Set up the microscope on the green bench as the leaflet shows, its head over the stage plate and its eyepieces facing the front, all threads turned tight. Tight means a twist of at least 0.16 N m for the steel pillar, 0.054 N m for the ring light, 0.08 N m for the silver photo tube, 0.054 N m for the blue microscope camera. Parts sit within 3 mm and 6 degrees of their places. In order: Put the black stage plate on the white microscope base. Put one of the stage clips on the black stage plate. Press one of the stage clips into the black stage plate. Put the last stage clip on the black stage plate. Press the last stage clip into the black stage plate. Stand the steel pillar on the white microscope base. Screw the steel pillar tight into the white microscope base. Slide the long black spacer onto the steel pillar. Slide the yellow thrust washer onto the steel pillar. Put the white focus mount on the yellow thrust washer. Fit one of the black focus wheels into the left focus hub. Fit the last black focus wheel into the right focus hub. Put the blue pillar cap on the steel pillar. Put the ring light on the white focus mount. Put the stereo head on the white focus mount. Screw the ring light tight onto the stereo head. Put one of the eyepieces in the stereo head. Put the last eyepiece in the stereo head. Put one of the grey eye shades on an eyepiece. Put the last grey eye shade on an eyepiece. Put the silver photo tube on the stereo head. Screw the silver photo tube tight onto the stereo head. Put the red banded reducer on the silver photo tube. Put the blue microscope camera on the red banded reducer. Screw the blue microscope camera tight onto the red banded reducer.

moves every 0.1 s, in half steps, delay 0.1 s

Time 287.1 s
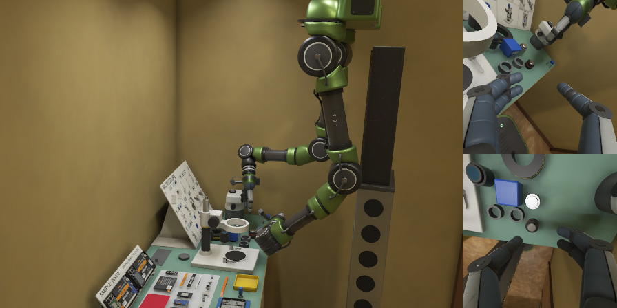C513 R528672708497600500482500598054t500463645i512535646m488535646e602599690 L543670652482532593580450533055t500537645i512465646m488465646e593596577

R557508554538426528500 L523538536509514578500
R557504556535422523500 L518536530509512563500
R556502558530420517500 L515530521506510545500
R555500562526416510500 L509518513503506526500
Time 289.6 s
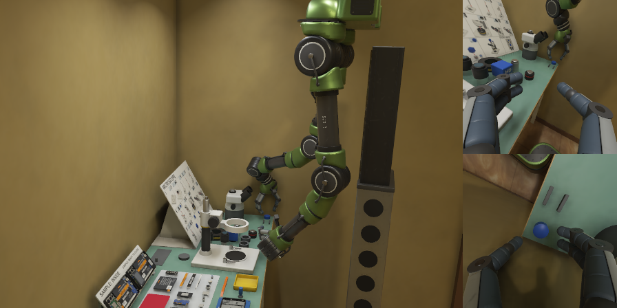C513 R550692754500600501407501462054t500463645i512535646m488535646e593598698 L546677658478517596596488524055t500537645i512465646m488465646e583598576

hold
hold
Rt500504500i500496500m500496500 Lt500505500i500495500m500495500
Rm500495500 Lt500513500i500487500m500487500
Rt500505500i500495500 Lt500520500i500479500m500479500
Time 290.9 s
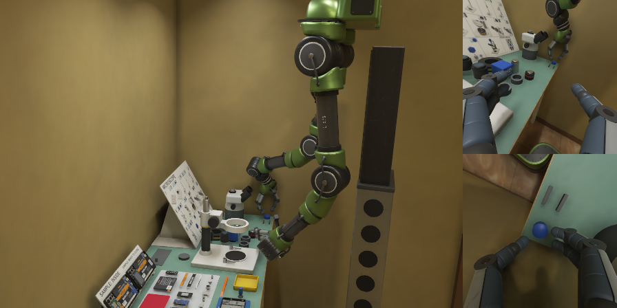C513 R550692754500600501407501462030t500477644i512524646m488524646e593598698 L546677658478517596596488524102t500560645i512441647m488441646e583598576

hold
R502500499
R503514497
R504528495
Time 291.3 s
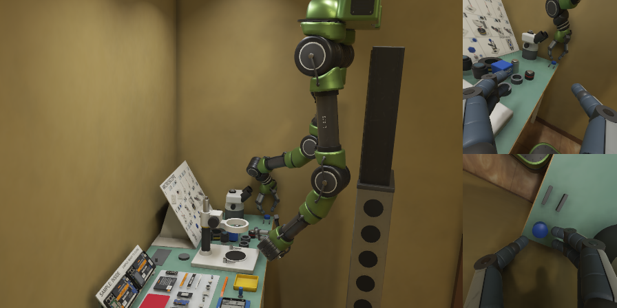C513 R550692754500600501407501462036t500473645i512526647m488526647e593598698 L546677658478517596596488524102t500560645i512441647m488441646e583598576

R504538495
R501536496
R503526497
hold
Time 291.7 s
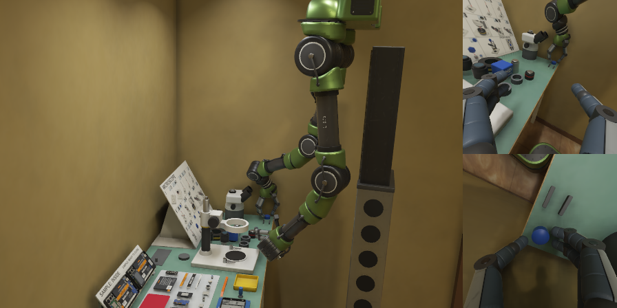C513 R550699754501600501407501462037t500473645i512526647m488526647e590598700 L546677658478517596596488524102t500560645i512441647m488441646e583598576

hold
hold
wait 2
Rt500504500i500495500m500494500
hold
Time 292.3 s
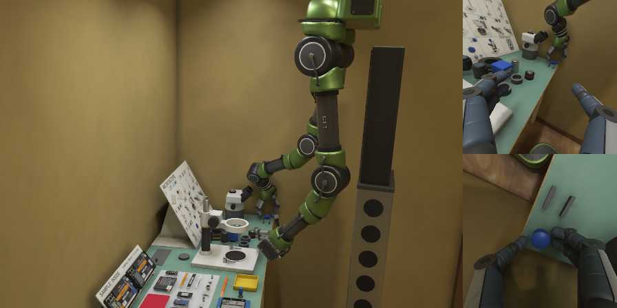C513 R550699754500600501407501462033t500474645i512525647m488524647e590598700 L546677658478517596596488524102t500560645i512441647m488441646e583598576

Rt500504501i500495500
Rt500504501i500494500m500494500
Rt500505500m500494500
Rt500506500i500494500m500494500
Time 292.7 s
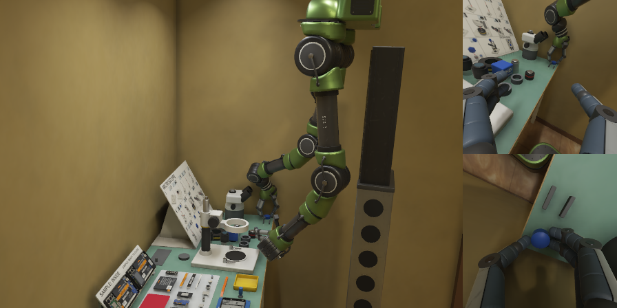C513 R550699754500600501407501462024t500478646i512520647m488519647e590598700 L546677658478517596596488524102t500560645i512441647m488441646e583598576

Rt500501500i500494500m500499500
Rt500507497i500494498m500493497
Rt500522490i500484493m500482493
Rt500534482i500475488m500473488
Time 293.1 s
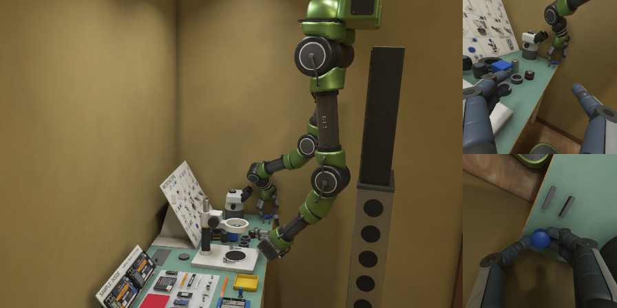C513 R550699754500600501407501462021t500480645i512518647m488518647e590598700 L546677658478517596596488524102t500560645i512441647m488441646e583598576

Rt500536479i500472486m500471486
R500498500t500534480
R501486498t500533481m500470485
R501466498499498502500t500532482i500471486
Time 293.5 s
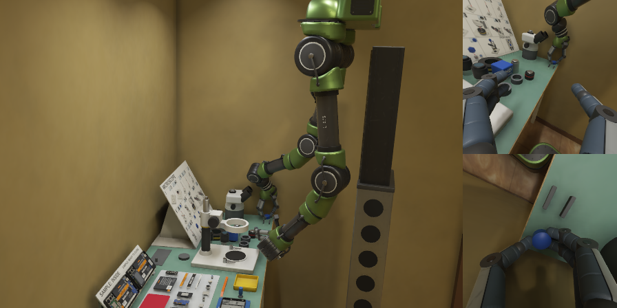C513 R550699754500600501407501462018t500483644i512518646m488518647e590598700 L546677658478517596596488524102t500560645i512441647m488441646e583598576

R500442479499488502500
R498422449501472504500
R492410414503452505500
R481402392502438507500
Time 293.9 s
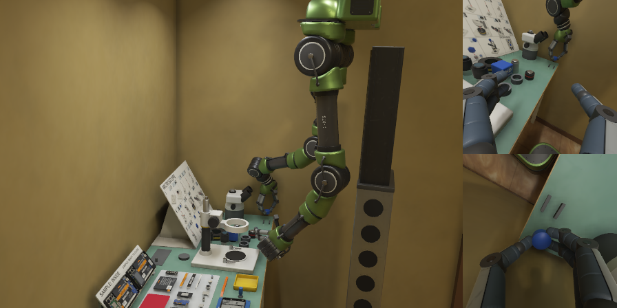C513 R549686745498600501415499447018t500482644i512518646m488518647e600599692 L546677658478517596596488524102t500560645i512441647m488441646e583598576

R466402382500430506500
R450408379498428506500
R435416381499426504500
R424422382498426501500
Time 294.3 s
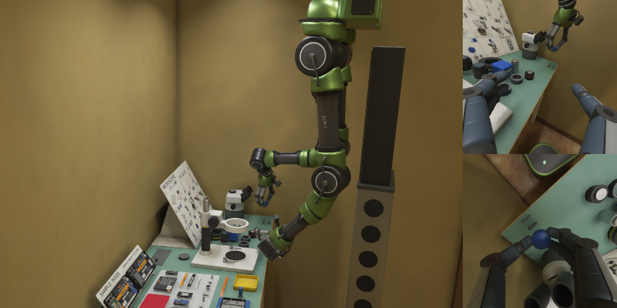C513 R540670725495600500444497417018t500482644i512518646m488518647e614599686 L546677658478517596596488524102t500560645i512441647m488441646e583598576

R418426382498426501500
R414428381498428501500
R412430381498428501500
R412430381498428499500
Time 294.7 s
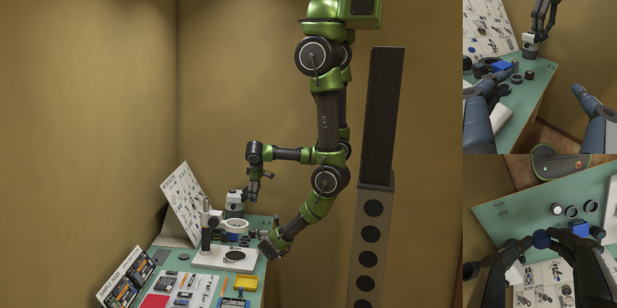C513 R528660708495600498478497403018t500482644i512518646m488518647e612599689 L546677658478517596596488524102t500560645i512441647m488441646e583598576

R412432381498428499500
R412432381500430500500
R412434381500430500500
R412434379501432498500
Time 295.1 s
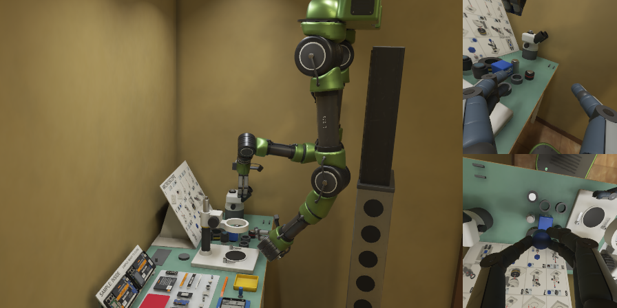C513 R512649689497600497519498402018t500482644i512518646m488518647e602599689 L546677658478517596596488524102t500560645i512441647m488441646e583598576

R414434379501432498500
R416434380502432499500
R417436378502430501500
R417440376502430501500
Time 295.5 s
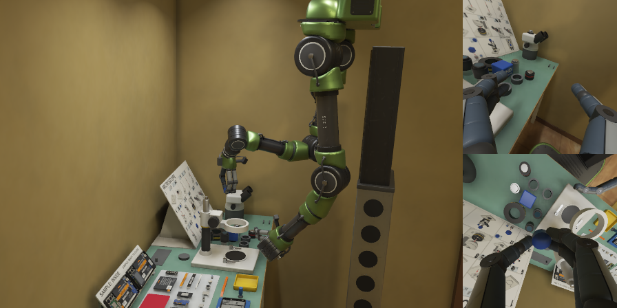C513 R498638668500600498556498417018t500482644i512518646m488518647e587598683 L546677658478517596596488524102t500560645i512441647m488441646e583598576

R419446378502432501500
R423456386502438501500
R441480410502450501500
R464510444502468501500t500531483i500471485
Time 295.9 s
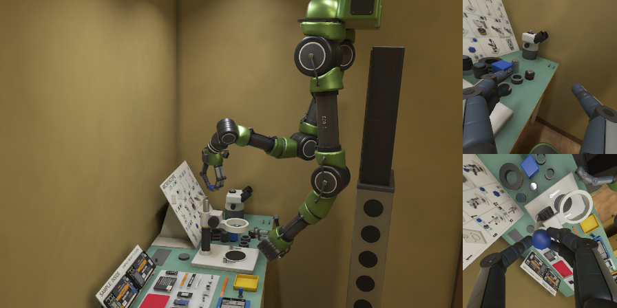C513 R483631648501600500584499446018t500482644i512518646m488518647e574593675 L546677658478517596596488524102t500560645i512441647m488441646e583598576

R486526475
hold
R502508501
R503502503498500501500
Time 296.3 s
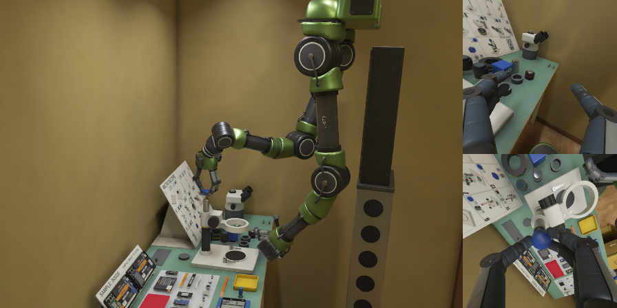C513 R482634646501600500586500449018t500482644i512518646m488518647e573593674 L546677658478517596596488524102t500560645i512441647m488441646e583598576

hold
hold
hold
R502500501499500498500
R501500502499500496500
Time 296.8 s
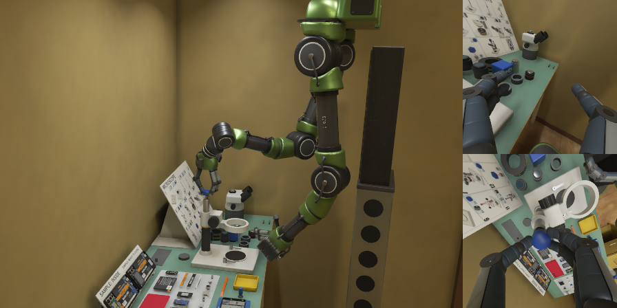C513 R482634646500600500586500449018t500482644i512518646m488518647e573593674 L546677658478517596596488524102t500560645i512441647m488441646e583598576

R499502502499500496500
R499502502499500496500
R499502502497500495500
R501500502497500495500
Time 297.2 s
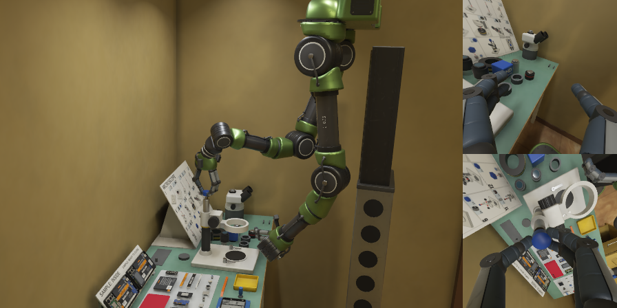C513 R481635646503600499586497449018t500482644i512518646m488518647e572592674 L546677658478517596596488524102t500560645i512441647m488441646e583598576

R501500502497500495500
R501502502499500496500
R501502502499500496500
R501502502t500531484i500470485m500469484
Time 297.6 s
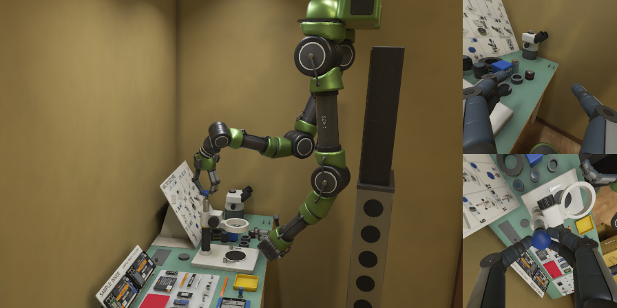C513 R481635646506600498586494449018t500482644i512518646m488518647e570592674 L546677658478517596596488524102t500560645i512441647m488441646e583598576

R502502501
R502508501
R502512501
R502514501
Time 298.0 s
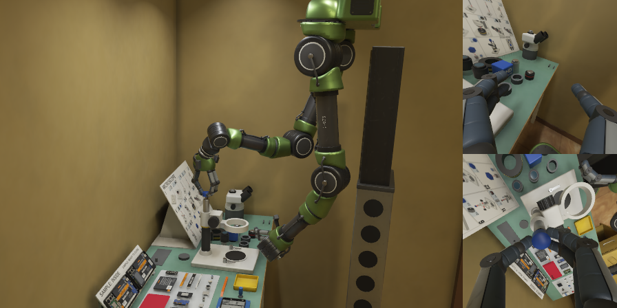C513 R481636646507600497586493449018t500482644i512518646m488518646e570592674 L546677658478517596596488524102t500560645i512441647m488441646e583598576

R502514501
hold
R502504501
hold
